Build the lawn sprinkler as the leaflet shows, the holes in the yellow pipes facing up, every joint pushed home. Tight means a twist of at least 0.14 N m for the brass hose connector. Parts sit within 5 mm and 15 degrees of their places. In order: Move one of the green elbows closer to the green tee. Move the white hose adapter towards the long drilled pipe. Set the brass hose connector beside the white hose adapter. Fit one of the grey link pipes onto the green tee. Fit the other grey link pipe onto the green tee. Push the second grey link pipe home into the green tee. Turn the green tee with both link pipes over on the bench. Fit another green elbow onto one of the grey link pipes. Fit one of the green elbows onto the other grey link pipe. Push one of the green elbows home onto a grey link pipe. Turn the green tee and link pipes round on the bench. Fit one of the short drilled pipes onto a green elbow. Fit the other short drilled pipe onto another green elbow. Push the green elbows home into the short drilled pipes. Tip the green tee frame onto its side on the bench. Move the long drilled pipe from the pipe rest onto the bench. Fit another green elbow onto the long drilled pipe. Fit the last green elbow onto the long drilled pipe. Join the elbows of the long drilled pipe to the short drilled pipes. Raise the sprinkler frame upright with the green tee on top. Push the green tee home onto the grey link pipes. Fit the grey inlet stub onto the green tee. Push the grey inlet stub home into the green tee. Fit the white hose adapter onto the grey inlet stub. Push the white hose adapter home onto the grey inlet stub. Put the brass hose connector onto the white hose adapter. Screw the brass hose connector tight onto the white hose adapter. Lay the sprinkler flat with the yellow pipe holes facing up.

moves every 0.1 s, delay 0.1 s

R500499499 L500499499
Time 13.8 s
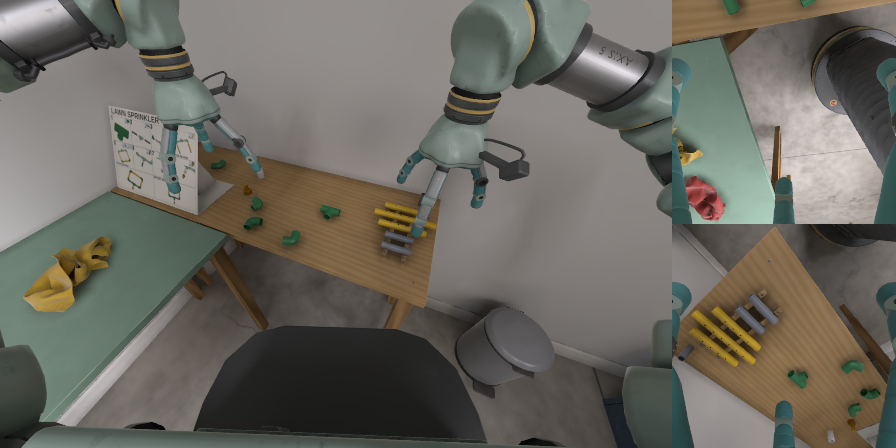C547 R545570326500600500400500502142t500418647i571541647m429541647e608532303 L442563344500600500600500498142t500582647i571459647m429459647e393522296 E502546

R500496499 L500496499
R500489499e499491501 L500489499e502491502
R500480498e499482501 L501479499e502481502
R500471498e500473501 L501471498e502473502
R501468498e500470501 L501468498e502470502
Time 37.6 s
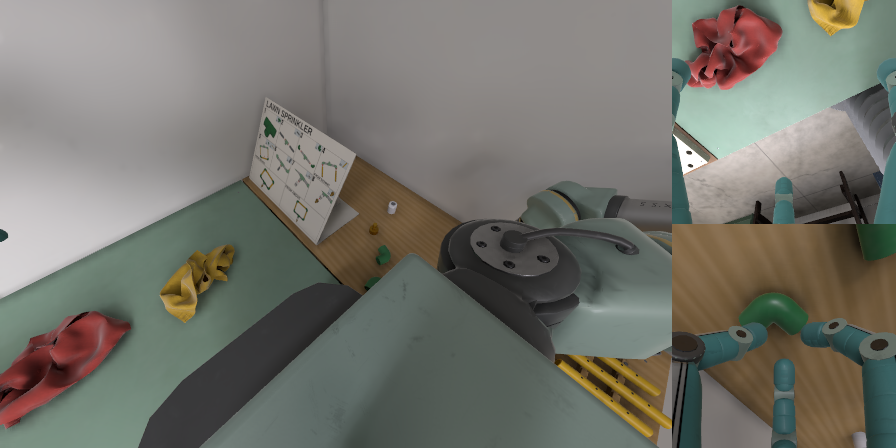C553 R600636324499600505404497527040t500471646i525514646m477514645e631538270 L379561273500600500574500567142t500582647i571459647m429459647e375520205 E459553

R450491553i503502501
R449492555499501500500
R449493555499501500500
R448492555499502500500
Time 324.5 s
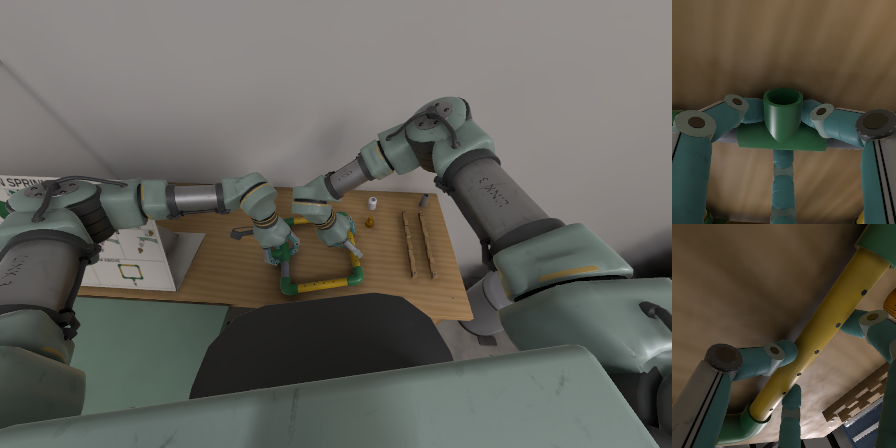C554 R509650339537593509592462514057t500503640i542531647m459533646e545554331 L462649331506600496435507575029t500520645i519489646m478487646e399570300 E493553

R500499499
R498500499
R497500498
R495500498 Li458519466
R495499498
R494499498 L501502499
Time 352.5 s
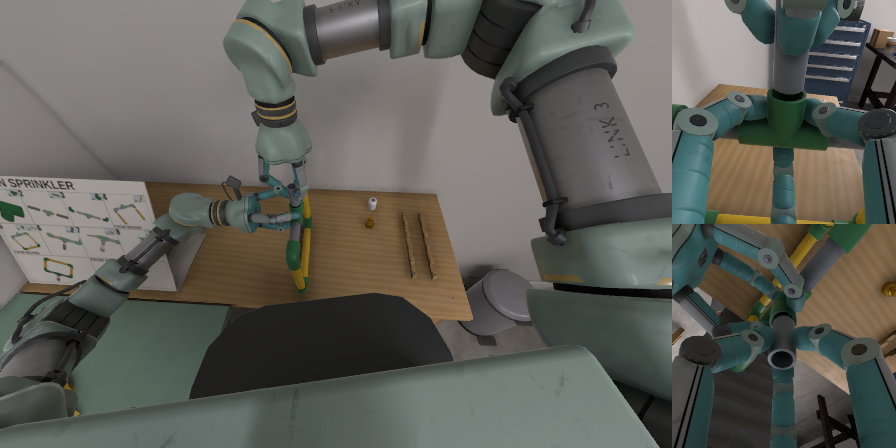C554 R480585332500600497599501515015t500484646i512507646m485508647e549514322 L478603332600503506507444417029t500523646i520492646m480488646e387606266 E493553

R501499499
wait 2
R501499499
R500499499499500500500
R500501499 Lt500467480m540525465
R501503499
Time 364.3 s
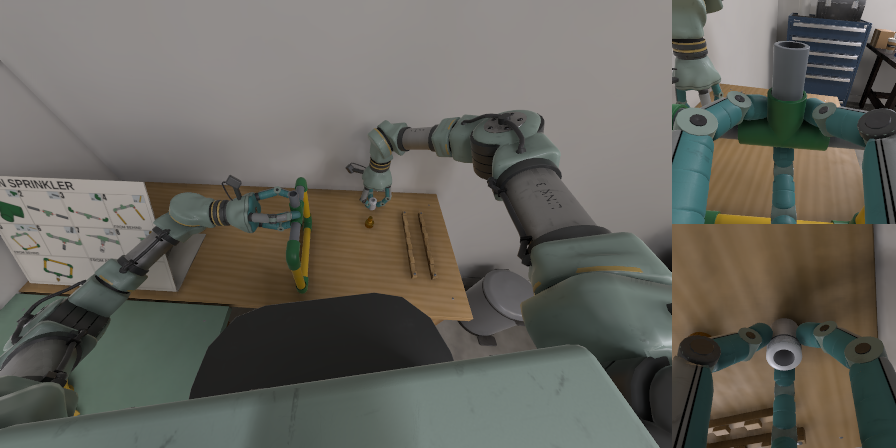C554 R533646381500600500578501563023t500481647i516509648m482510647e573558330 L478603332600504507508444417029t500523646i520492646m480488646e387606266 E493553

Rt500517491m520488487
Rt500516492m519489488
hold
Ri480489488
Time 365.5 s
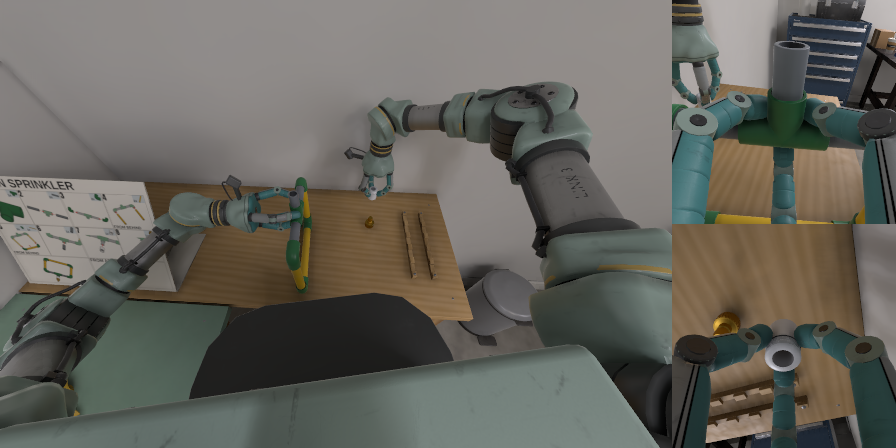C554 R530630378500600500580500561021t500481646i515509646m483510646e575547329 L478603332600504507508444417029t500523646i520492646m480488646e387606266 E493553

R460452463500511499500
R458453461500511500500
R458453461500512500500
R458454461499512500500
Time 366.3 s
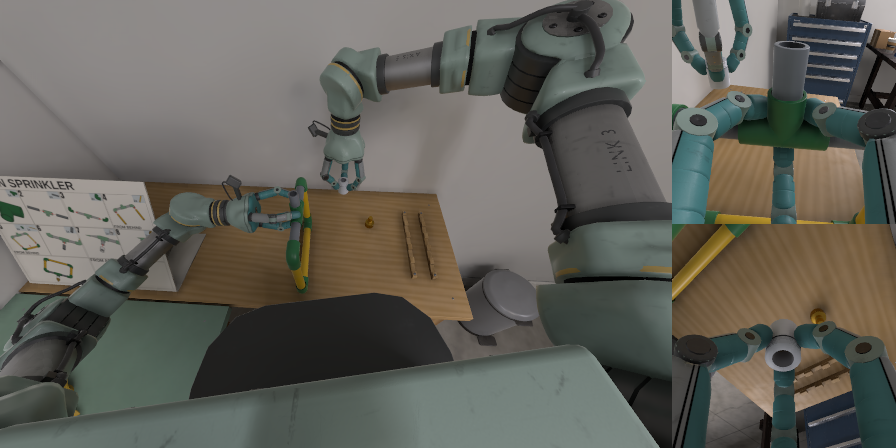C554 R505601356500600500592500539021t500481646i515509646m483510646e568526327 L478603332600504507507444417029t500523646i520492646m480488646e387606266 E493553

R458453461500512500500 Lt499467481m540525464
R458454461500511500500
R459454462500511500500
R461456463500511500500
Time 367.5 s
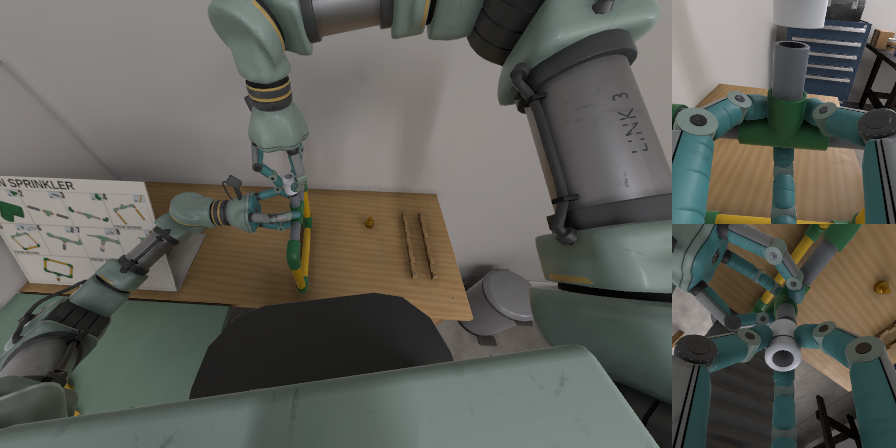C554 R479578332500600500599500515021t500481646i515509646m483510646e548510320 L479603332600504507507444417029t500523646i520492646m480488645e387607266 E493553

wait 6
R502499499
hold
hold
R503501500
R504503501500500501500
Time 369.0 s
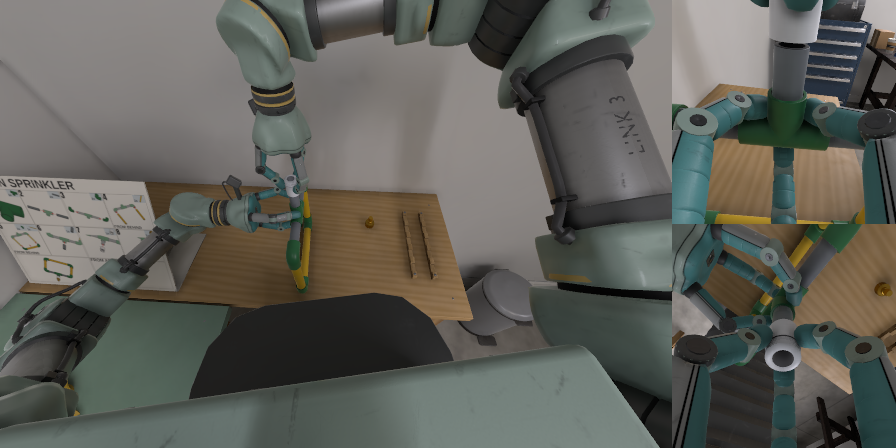C554 R480580333499600500599501515021t500481646i515509646m483510646e549512321 L478603332600504507507444417029t500523646i520492646m480488645e387606266 E493553

Ri480490488m518488489
hold
hold
R501499499
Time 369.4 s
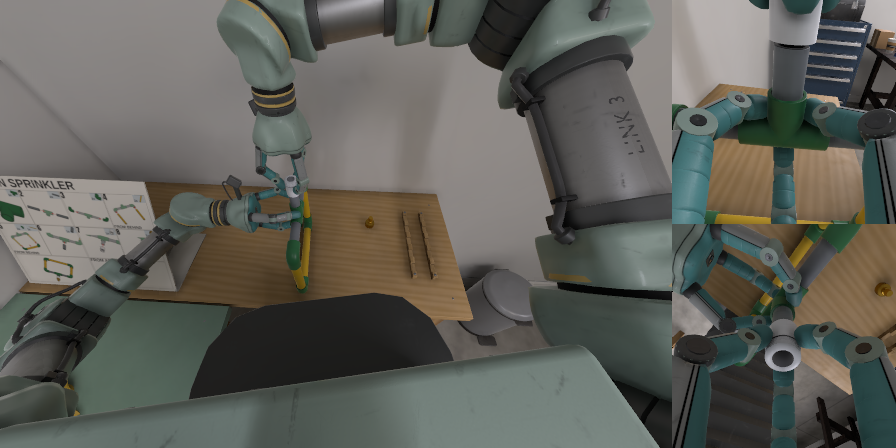C554 R480580333499600500599501515021t500481646i515509646m483509646e549512321 L478603332600503507507444417029t500523646i520492646m480488645e387606266 E493553

R500499499501500500500
R500501499
R500502499
R501504499
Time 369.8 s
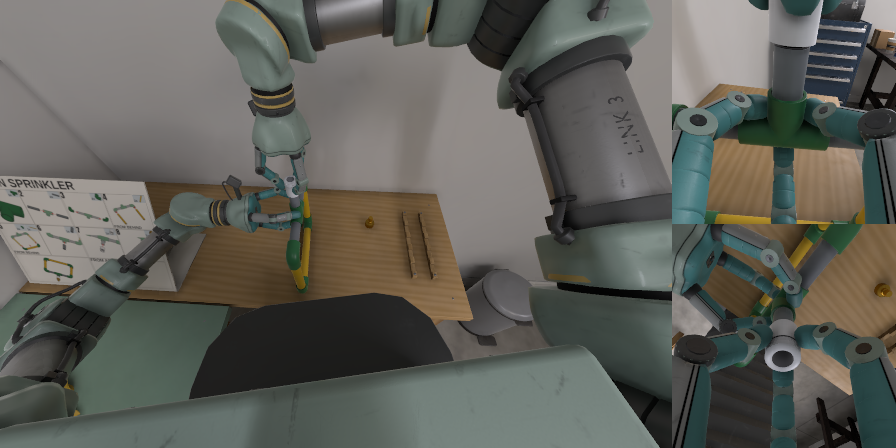C554 R479581333499600501599501515021t500481646i515509646m483509646e549512321 L478603332600504507507444417029t500523646i520492646m480488645e387606266 E493553

R501505499
R502507499
R502507499
hold
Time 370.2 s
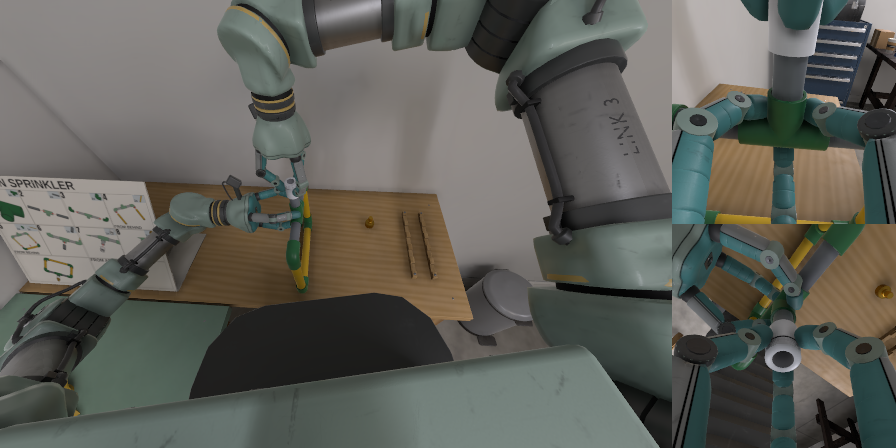C554 R479582333499600501599501515021t500482646i515509646m483509646e549512321 L478603332600504507507444417029t500523646i520492646m480488645e387607266 E493553

Ri482488489m520490489
hold
hold
Rt500508497i490494495m510494495
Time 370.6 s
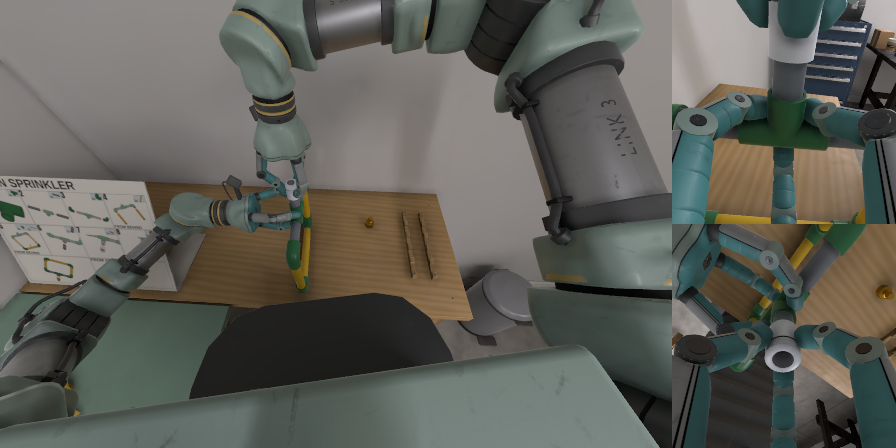C554 R479583333499600501599501515021t500482646i515509646m483510646e549513322 L478603332600504507507444417029t500523646i520492646m480488645e387607266 E493553

Rt500501500i499500500m500499500
Rt500498500i501501500m498500500
Rt500497500i502502500m498501500
Rm498501500
hold
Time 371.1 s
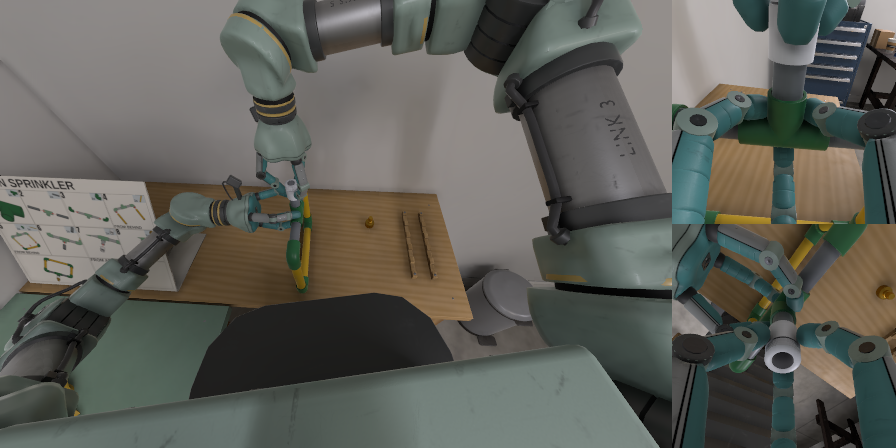C554 R479584333499600501599501515027t500478647i517511647m480511646e549513322 L478603332600503507507444417029t500523646i520492646m480488645e387607266 E493553

Rt500499500
R501499498
R501494498m500499500
R501486498i502501500
R501477498m501500500
R501473499m500501500
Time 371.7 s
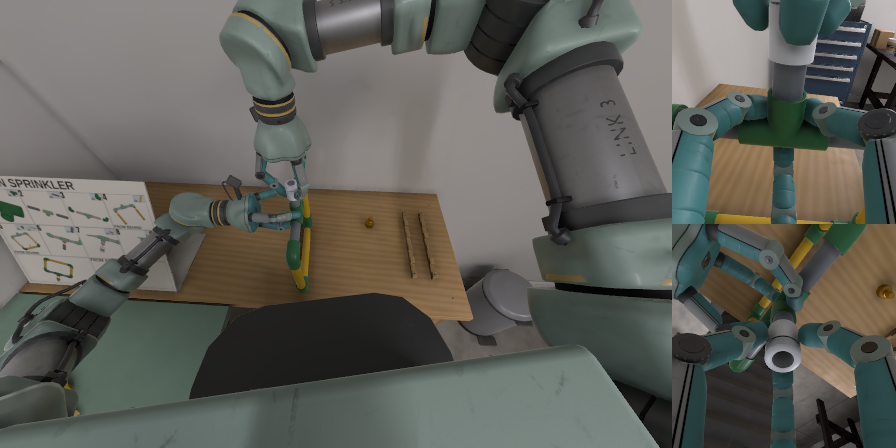C554 R479583332499600501599501515029t500477647i518511647m479511646e549513322 L478603332600504507507444417029t500523646i520492646m480488645e387606266 E493553

R501475499500500499500t500499500i501500500
Ri501500500
hold
hold
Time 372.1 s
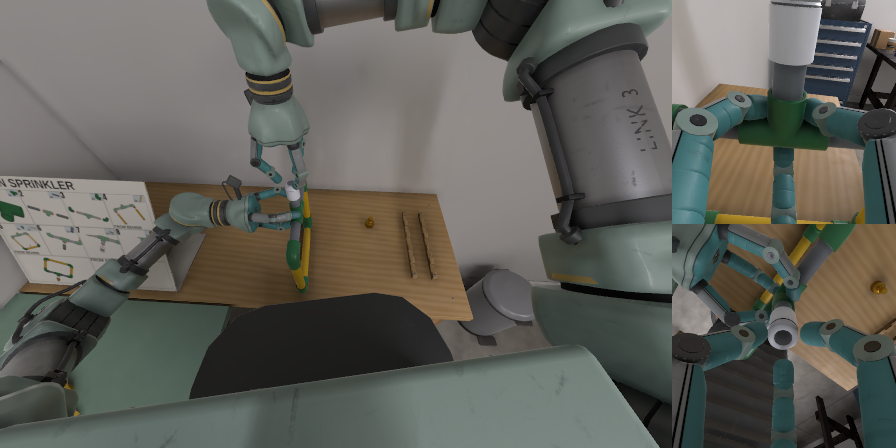C554 R479575332500600501599500515031t500477647i520512647m480511647e548509319 L478603332600504507507444417029t500523646i520492646m480488645e387607266 E493553

hold
Rt500504500i496498500m504498500
Rt500505500i496497500
Rt500505500i496497500m504498500
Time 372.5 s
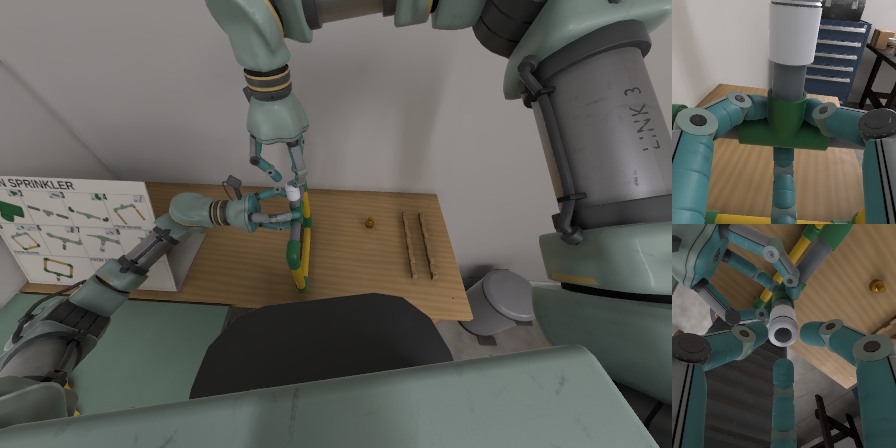C554 R479575332500600501599500515026t500479647i518511647m482510647e548508319 L478603332600504507507444417029t500523646i520492646m480488645e387606266 E493553

Rt500505500i496497500m504498500
Rt500505500i495497500m504498500
Rt500505500i495497500m504498500
Rt500505500i495497500m505498500
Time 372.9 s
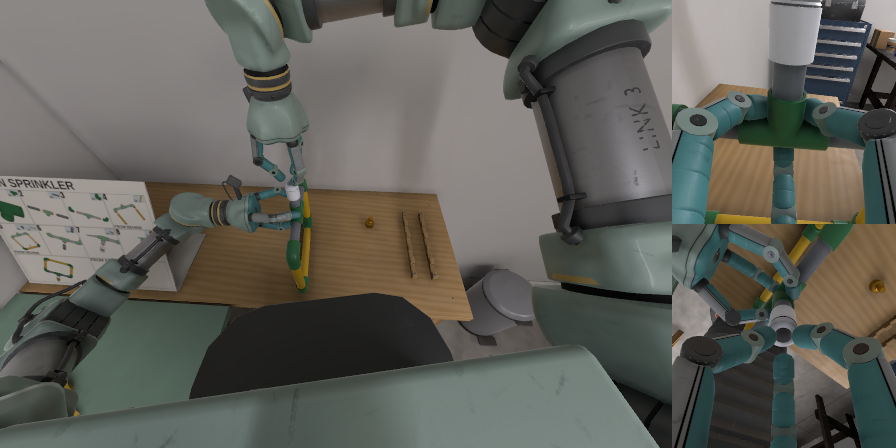C554 R479575332500600501599500515014t500486647i513507647m486508647e548508319 L478603332600504507507444417029t500523646i520492646m480488645e387606266 E493553

Rt500505500i495497500m505497500
Rt500505500i495497500m505497500
Rt500505500i495497500m505497500 Lt499467481i459519467m540525463
Rt500505500i495497500m505497500
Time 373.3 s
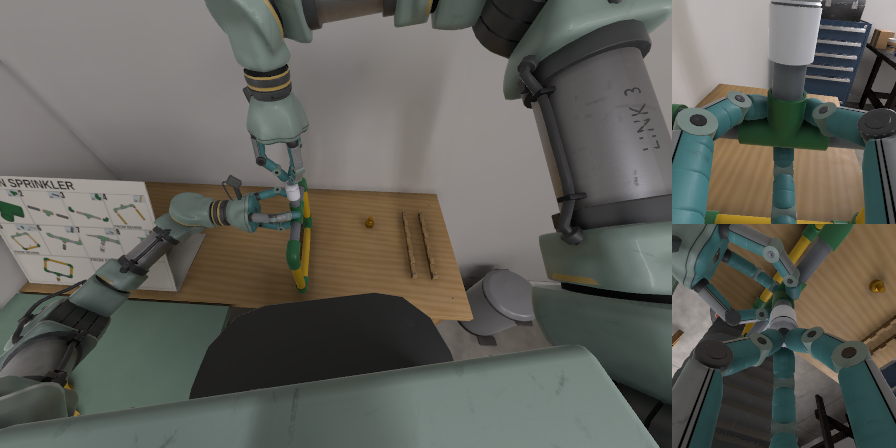C554 R479575332500600501599500515002t500492647i507504647m492505647e548508319 L478603332600504507507444417029t500523646i520492646m480488645e387606266 E493553

Rt500503499i498499499
Rt500505498i493496496m506496497
R501502499t500506497m506496496
R501505498i493496496
R501506498t500505498
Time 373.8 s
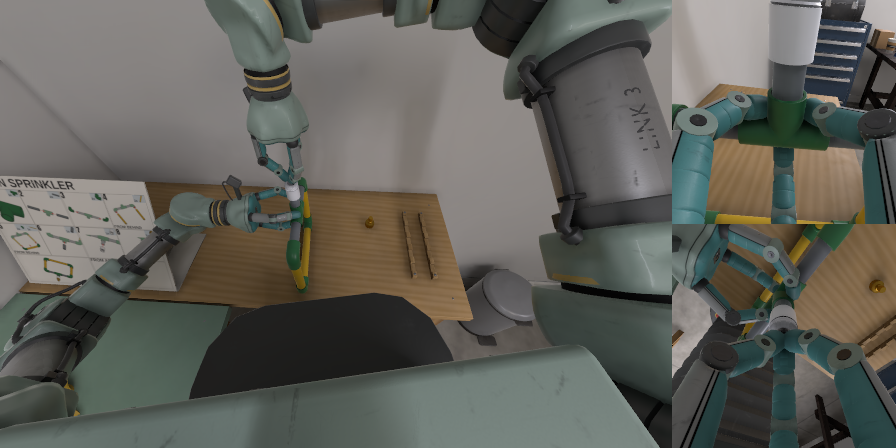C554 R479575332500600501599500515000t500493647i506504647m493504647e548509319 L478603332600503507507444417029t500523646i520492646m480488645e387606266 E493553

R501506498
R501509499
R501514499
R501520499t500517490i478487485m521488485
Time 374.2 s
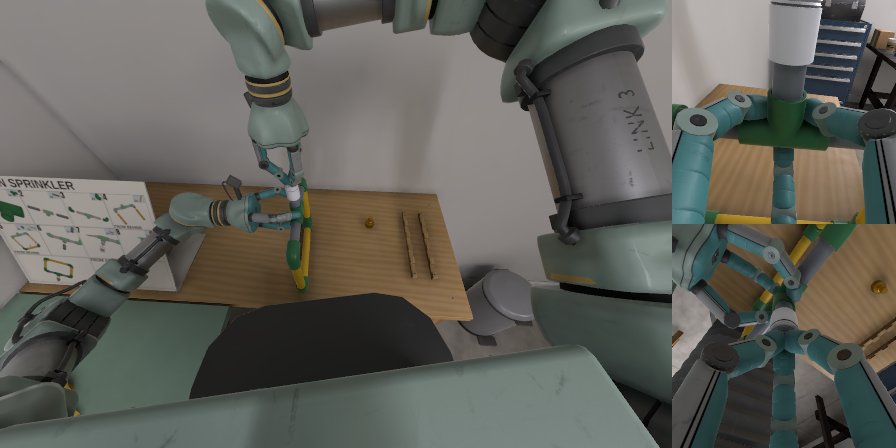C554 R479577332500600501599500515000t500493647i506504647m493504647e548509320 L478603332600504507507444417029t500523646i520492646m480488645e387607266 E493553

R502525499t500528479i465480467m534480468
R502529500t500534472i460476455m539477456
R502532500m539477457
R503530500i461476457
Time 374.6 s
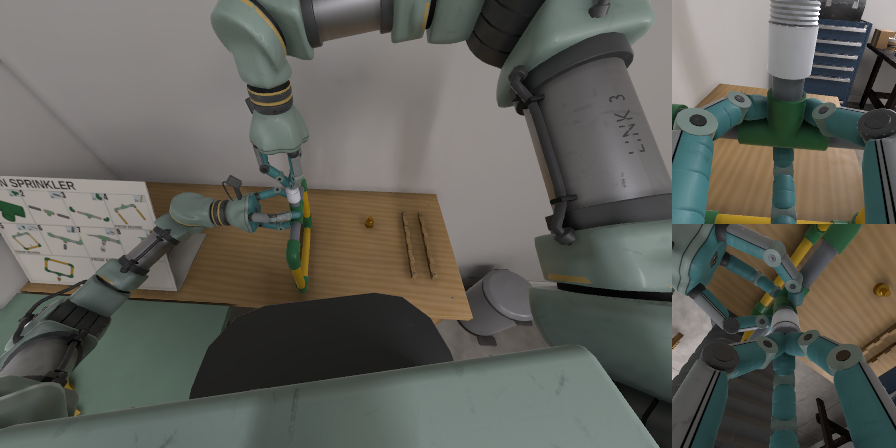C553 R479580333499600501599501514000t500495646i504504646m495503646e548512322 L478603333600504507508444417029t500522646i520492646m480488645e387607267 E493553

Rt500532474m538477458
R501500501500500500500 L501499501
hold
hold
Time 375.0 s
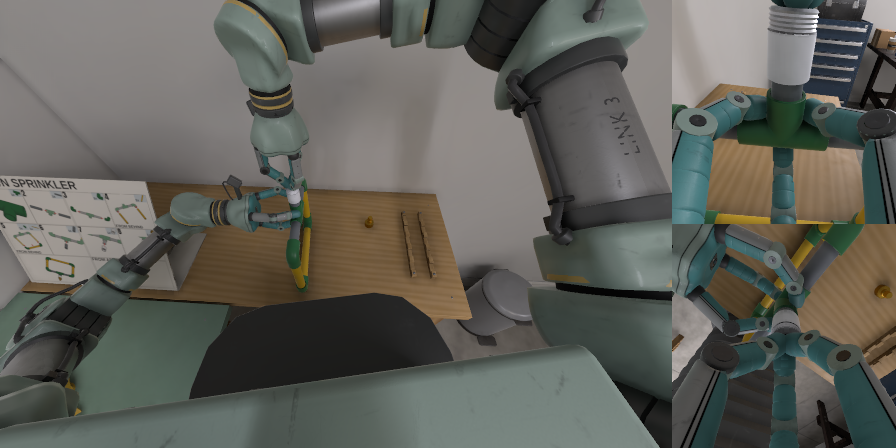C553 R478580334499600502599501514000t500496645i504504646m495504645e548512323 L478603334600504507508444417029t500522646i520492646m480487645e387607268 E493553

Ri462476457 L500499500
R501501499
Rt500531475i463477459m537478460
R501499499t500517486i475484476m525485477
R503496500t500491498i503500496m498501496
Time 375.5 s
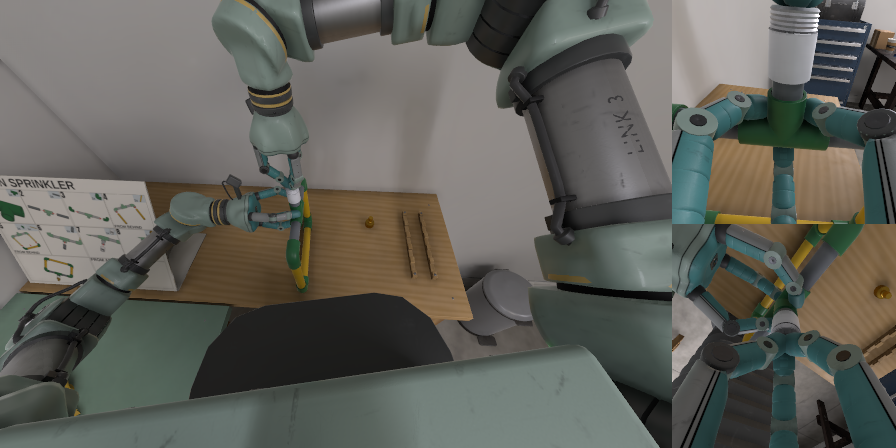C554 R478580333499600502599501514000t500496645i504504646m495503646e548511321 L478603333600503507507444417029t500523646i520492646m480488645e387607267 E493553

R507490503500499500500t500476501i522511501m480512501
R515488507500497500500t500476502i523513502m479514502
R526503512500495500500m482511503
R536523517500494500500
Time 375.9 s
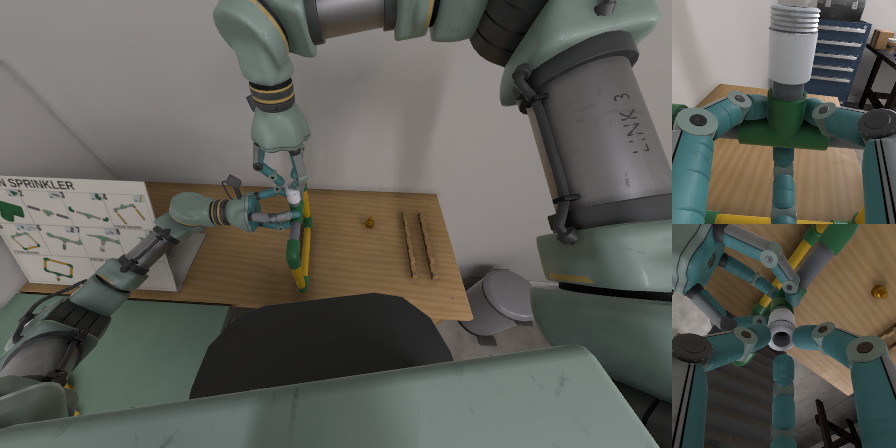C554 R480578334499600502599501515030t500475646i519511646m481511646e550510320 L478603333600503507507444417029t500523646i520492646m480488645e387606266 E493553

R542541520500493500500i503502500
R544549522499492500500
R547556521499492498500
R545553521499492499500
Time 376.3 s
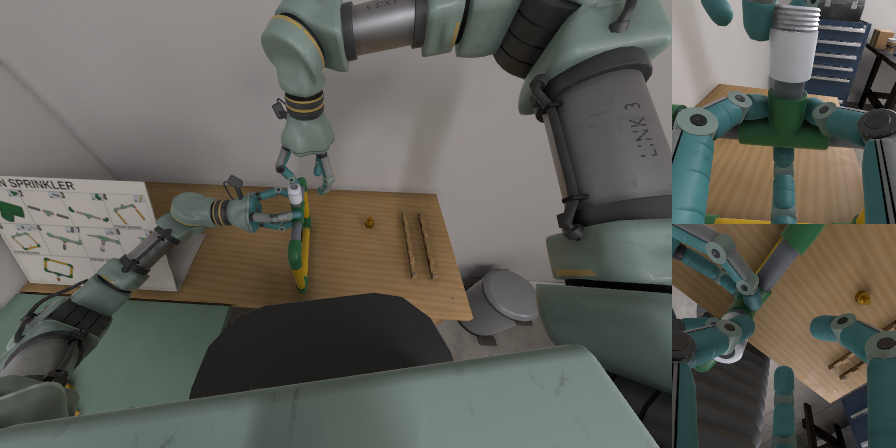C554 R491587340498600502598501522048t500467647i528516647m473516647e559516323 L479603333600504507507444417029t500523646i520493646m480488645e387607266 E493553

R544551522500492499500
R545551522500492500500
R545551522500492500500
R545551522500492500500
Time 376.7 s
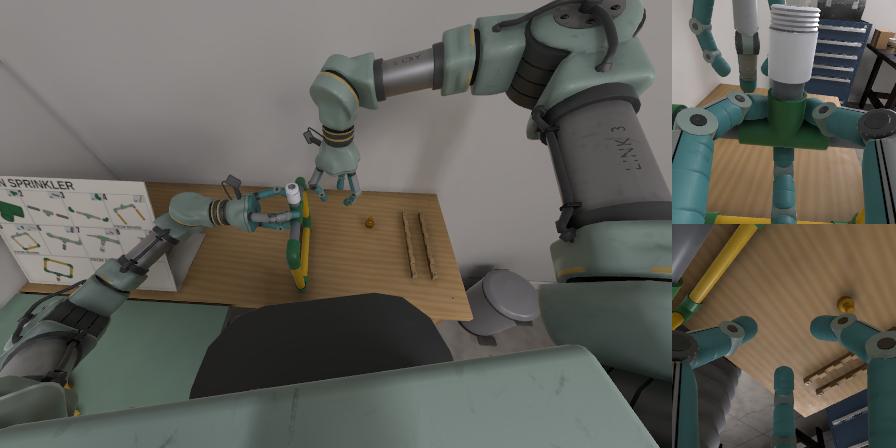C554 R504604347499600500595501531048t500468647i528516647m473516647e570526326 L478603333600503507508444418029t500523646i520493646m480488645e387606266 E493553

R544551522500492500500
R544551522500492499500
R544551522500492499500
R541549520500492499500
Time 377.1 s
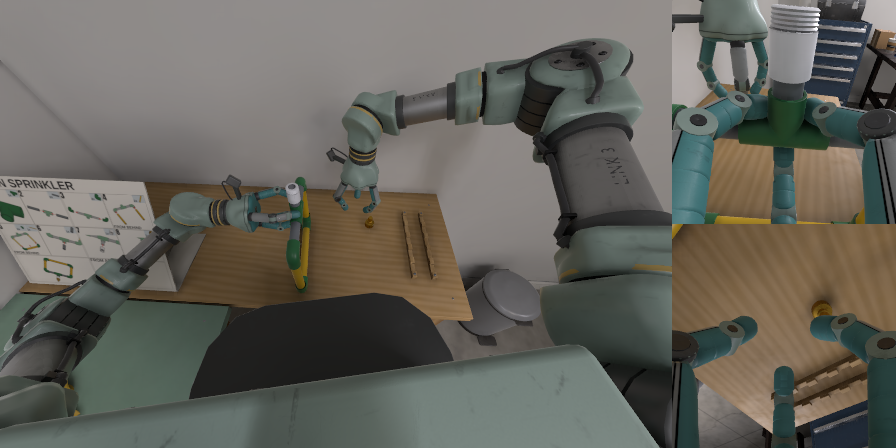C554 R518620354499600500592501539048t500468647i528516647m473516647e579536327 L478603333600504507508444418029t500523646i520493646m480488645e387606266 E493553

R533545516500494500500
R522537510
R513524505501498500500
hold
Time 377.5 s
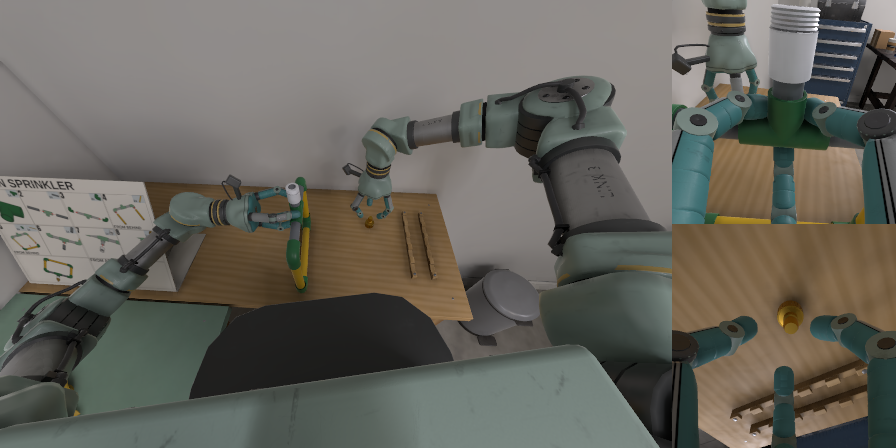C554 R529635360500600499589501545048t500468647i528516647m473516647e583546327 L478603332600504507508444418029t500523646i520493646m480488645e387606266 E493553

hold
R500500499
hold
hold
hold
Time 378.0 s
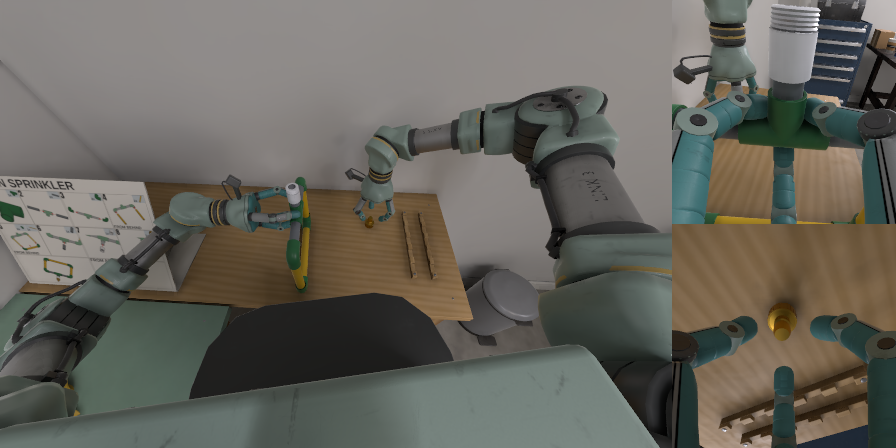C554 R530638361500600500589500546048t500468647i528516647m473516647e584548327 L478603333600504507508444418029t500523646i520493646m480488645e387606266 E493553

hold
R499498499
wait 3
R500500499
R500508499
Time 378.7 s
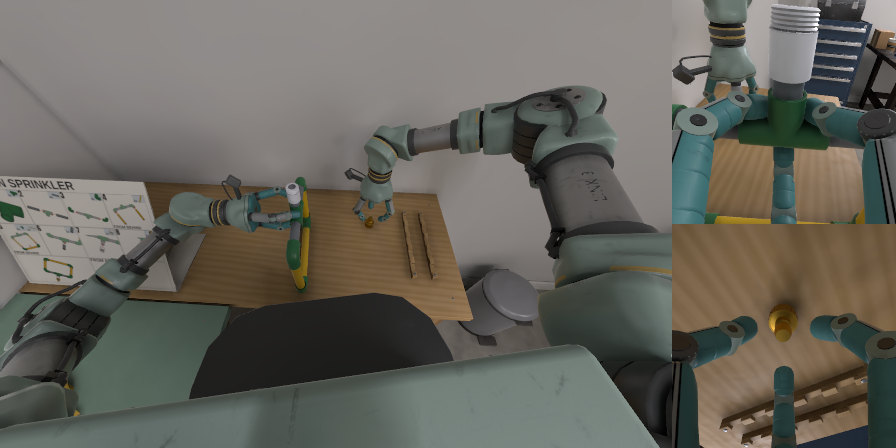C554 R530638361500600500589500546048t500468647i528516647m473516647e584548327 L478603333600504507508444418029t500523646i520493646m480488645e387606266 E493553

R499516499
R499522499
R500522499
R500521499500500500500
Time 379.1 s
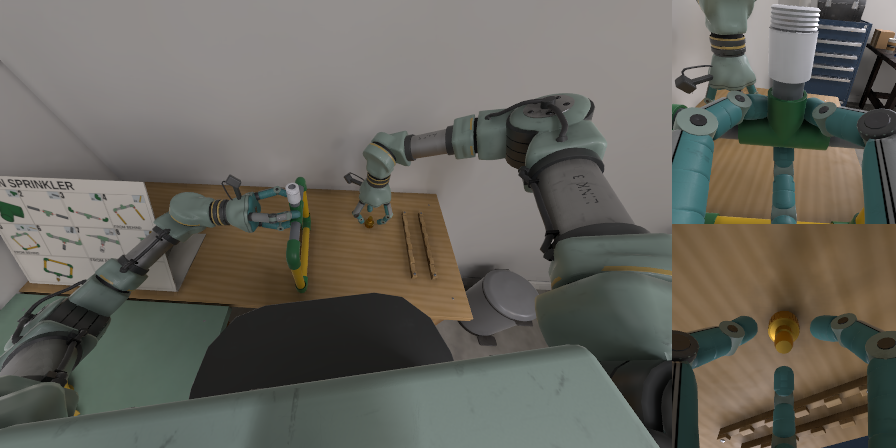C554 R529644361500600500589500546048t500468647i528516647m473516647e582552328 L478603333600504507508444418029t500523646i520493646m480488645e387606266 E493553

R501519498
R501513498
hold
R500502499
